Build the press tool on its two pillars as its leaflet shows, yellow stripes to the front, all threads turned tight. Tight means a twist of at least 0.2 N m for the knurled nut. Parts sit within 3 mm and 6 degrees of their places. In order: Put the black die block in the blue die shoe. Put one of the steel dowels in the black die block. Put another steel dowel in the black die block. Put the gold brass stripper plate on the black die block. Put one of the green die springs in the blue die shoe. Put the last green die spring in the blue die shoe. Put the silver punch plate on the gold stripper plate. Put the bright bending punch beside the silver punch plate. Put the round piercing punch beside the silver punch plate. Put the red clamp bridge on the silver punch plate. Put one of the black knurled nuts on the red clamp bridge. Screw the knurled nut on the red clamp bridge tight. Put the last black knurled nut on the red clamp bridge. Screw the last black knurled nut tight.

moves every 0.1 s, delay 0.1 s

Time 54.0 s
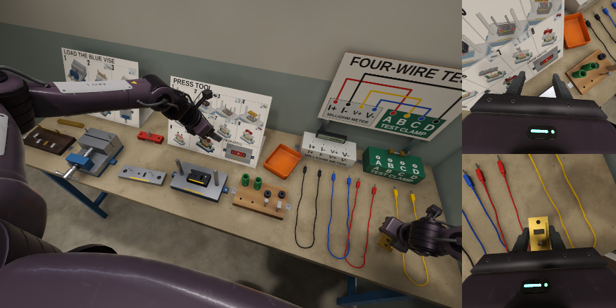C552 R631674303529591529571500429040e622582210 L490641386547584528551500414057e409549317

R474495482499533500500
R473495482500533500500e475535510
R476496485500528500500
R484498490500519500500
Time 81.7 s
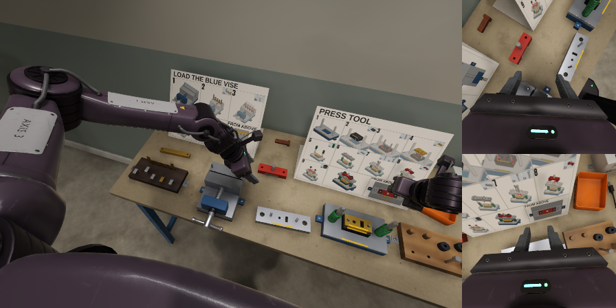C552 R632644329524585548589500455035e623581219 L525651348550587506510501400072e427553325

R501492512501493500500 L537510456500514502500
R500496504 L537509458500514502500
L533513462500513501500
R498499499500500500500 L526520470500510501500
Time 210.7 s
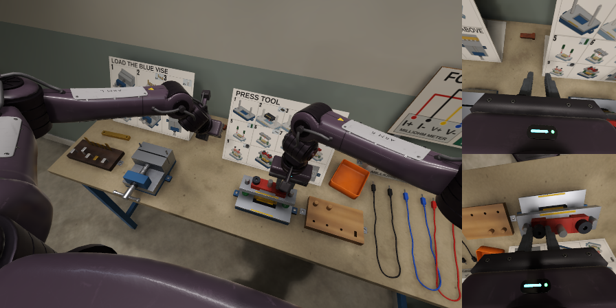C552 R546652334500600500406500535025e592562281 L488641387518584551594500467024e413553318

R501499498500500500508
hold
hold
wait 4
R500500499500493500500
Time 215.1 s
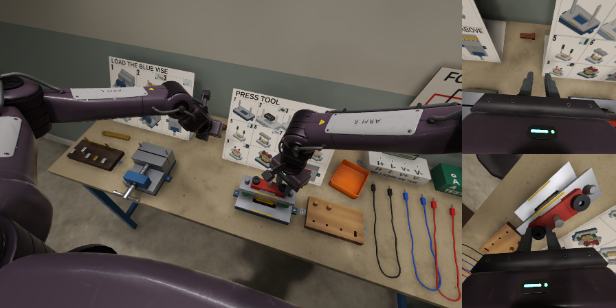C552 R546653334501600499440501580025e581536287 L488641387518584551594500467024e413554318

hold
hold
R500499499501507501500
R500499499501528501500
R500499499500546500500
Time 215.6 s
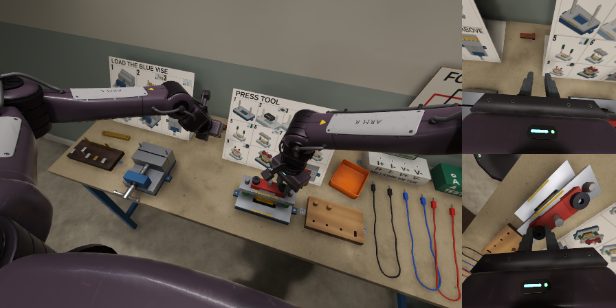C552 R546653335500600500449501586024e582537287 L488641387518584551594500467024e413554318

R500499499500552500500
R500499499500553500500
R500499499500553500500
R500499499501554500500
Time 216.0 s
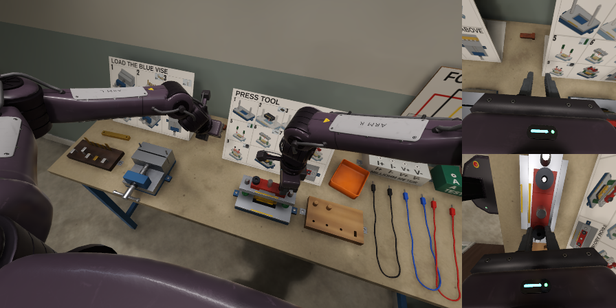C552 R546653334500600499526501597024e586543286 L488641387518584551594500467024e413554318

R500499499501554500500
R501499499500553500500
R501499499500553500500
R501499499500553500500
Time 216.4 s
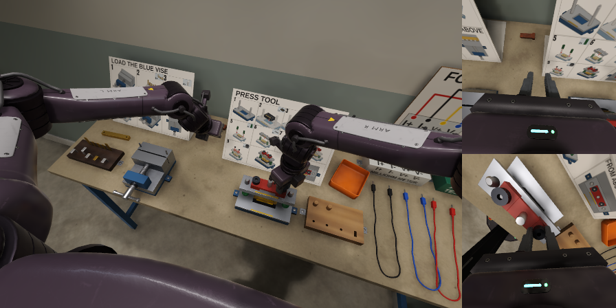C552 R546653334500600499589500546024e589551284 L488641387518584551594500467024e413553318

R501499499500553500500
R501499499501553500500
R501499499501553499500e499510499
R501499499500554500500
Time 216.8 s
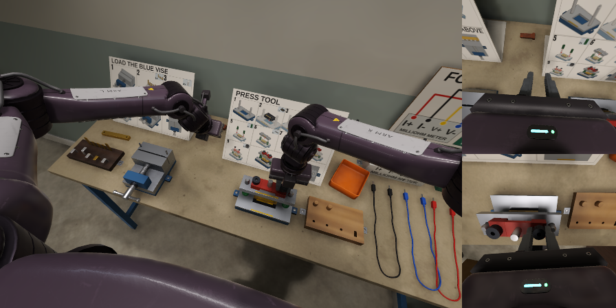C552 R546653334500600500594500467024e591557282 L488641387518584551594500467024e413553318

R501498499500553500500e498504500
R501498499500553500500e497498502
R501498499500553500500e497498502
R501498499500553499500e496500502
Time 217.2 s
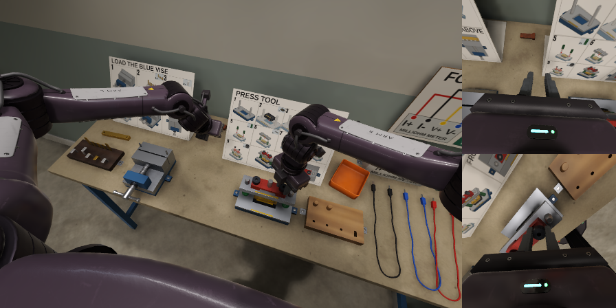C552 R546653335500600500539500408024e591559282 L488641387518584551594500467024e413553318

R501498499500553499500e497500501
R501498499500553500500e497498502
R501498499500553500500
R501498499500553500500e498500501
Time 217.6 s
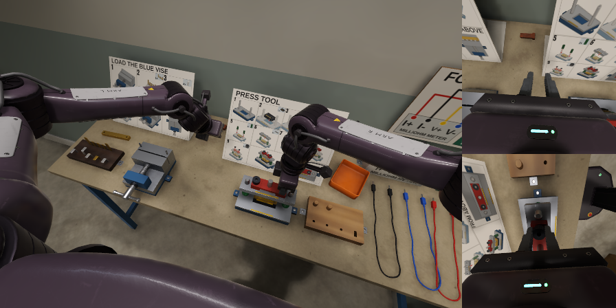C552 R546653334500600499460500408024e591559282 L488641387518584551594500467024e413554318

R501498499500553500500e497499502
R501498499500553500500e497499502
R501498499500554500500e498500501
R501498499500553500500e498499501
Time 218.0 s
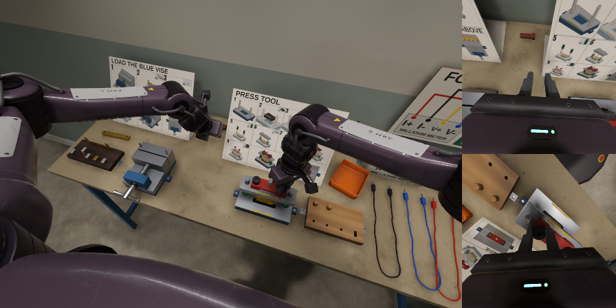C552 R546653334500600499405500467024e591560282 L488641387518584551594500467024e413553318

R502498499500553499500
R502498499500546499500
R501498498501526500500e499504500
hold
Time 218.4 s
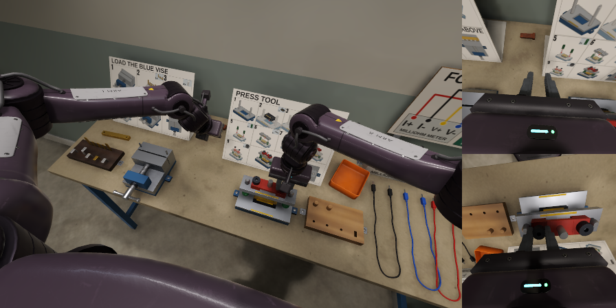C552 R546653334500600499407500538023e591562281 L488641387518584551594500467024e413554318

hold
R501498498500500500510
hold
hold
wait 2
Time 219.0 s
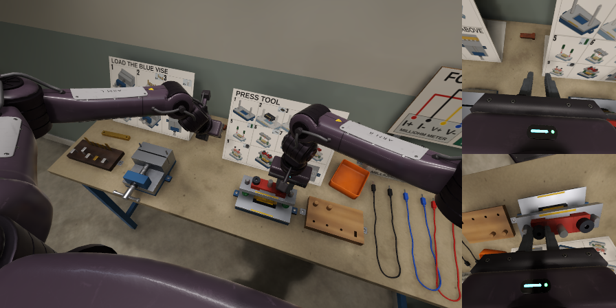C552 R546653334500600499409500541023e592562281 L488641387518584551594500467024e413553318

hold
R501499499500499500500
R501499499500484500500
R500499498500463500500
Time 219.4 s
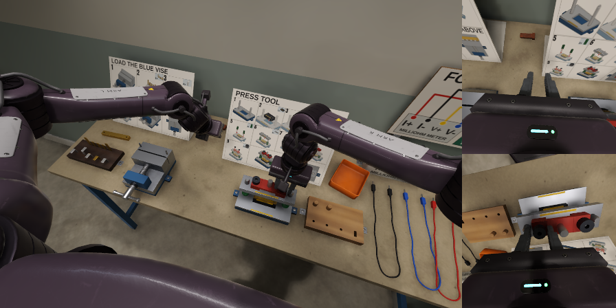C552 R546653335500600499408500540033e591561282 L488641387518584551594500467024e413554318

R500499498500452501500e497488504
R500499498500450501500
R501499498501449500500
R501499498501449500500
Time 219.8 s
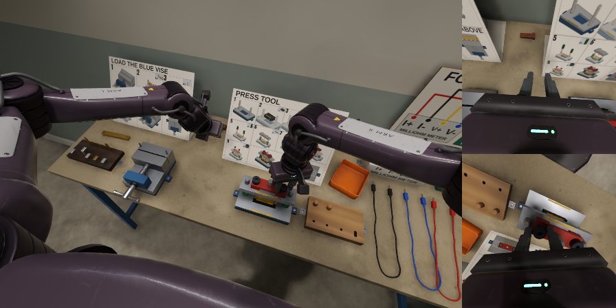C552 R546653334500600499403500475033e591557283 L488641387518584551594500467024e413554318

R501499499500450500500e493486505
R500499499500450500500
R500499499500449500500
R501499498500449500500e492486505
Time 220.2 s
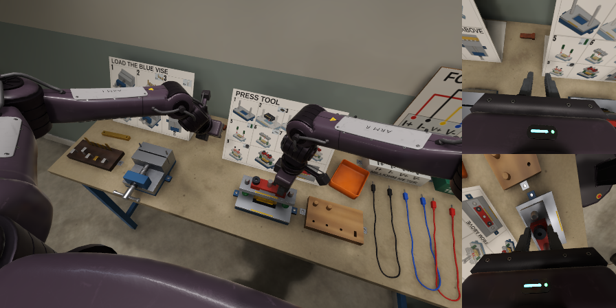C552 R546653335500600500449500414033e590551284 L488641387518584551594500467024e413554318

R501499498500450501500
R500499498500450501500
R500499498500449500500
R501499499500449500500e489485504
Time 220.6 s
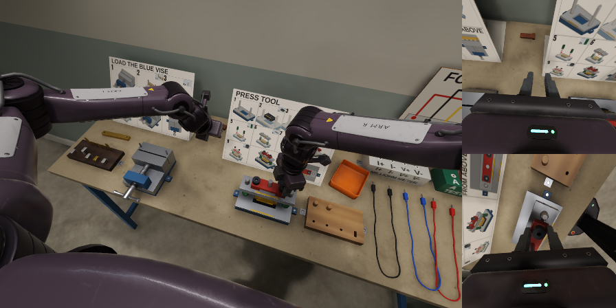C552 R546653334500600499525499403033e587545285 L488641387518584551594500467024e413554318

R501499499501449500500e491488503
R501498499501450500500e497496501
R500499498500450501500e498501501
R501500498500449501500e497504501
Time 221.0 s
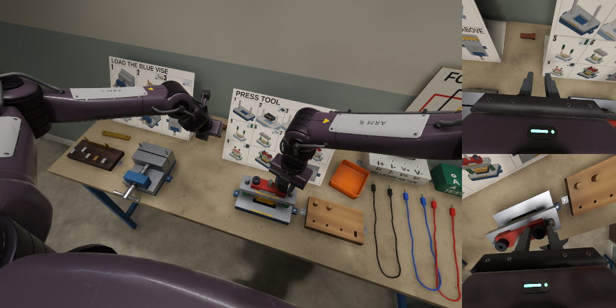C552 R546653335500600500586500449033e585540286 L488641387518584551594500467024e413553318

R501499499500449500500e498500501
R500499498500450500500e497499501
R500499498500449500500e498502501
R501499499500449500500e499503501
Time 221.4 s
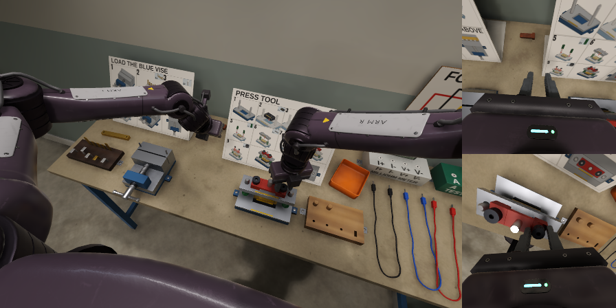C552 R546652334500600499597500525033e584539286 L488641387518584551594500467024e413553318

R501499499500450500500e499502501
R501499498500450500500e498501501
R501499498500465501500
R500499499500486501500
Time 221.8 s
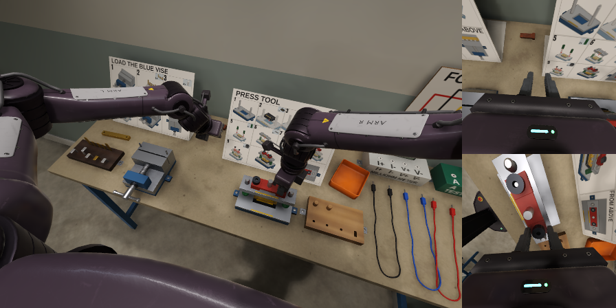C552 R546653335500600500551500586033e584540286 L488641387518584551594500467024e413554318

R500500498500497500500
hold
R501499498500500500467
hold
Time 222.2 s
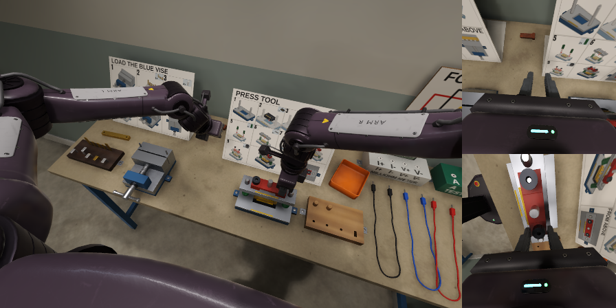C552 R546653334500600499540501592033e584539286 L488641387518584551594500467024e413554318

hold
hold
hold
hold
R501499499500501500500
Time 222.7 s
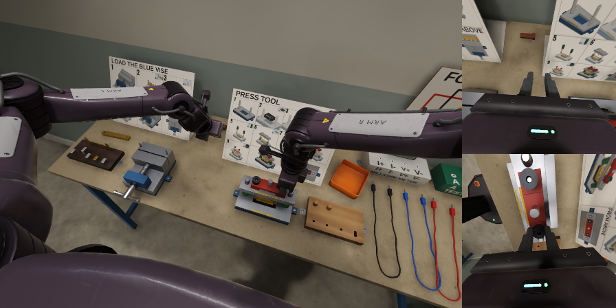C552 R546653334500600499540501592023e584539286 L488641387518584551594500467024e413554318

R501500499500515500500
R500500499501535500500
R500500499500546500500
R501500499500549500500
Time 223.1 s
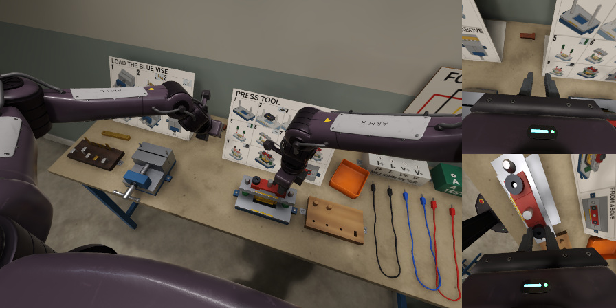C552 R546653334500600499569501572023e586541286 L488641387518584551594500467024e413554318

R501500499500549499500
R501500499500549499500
R501500500500549499500
R501500500500548499500
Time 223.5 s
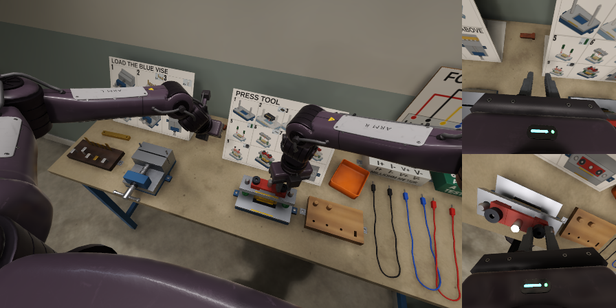C552 R546653334500600499600500505023e589548285 L488641387518584551594500467024e413554318

R501500500500549499500
R501501500500549499500
R501501499500548499500e499511499
R501501499500548499500
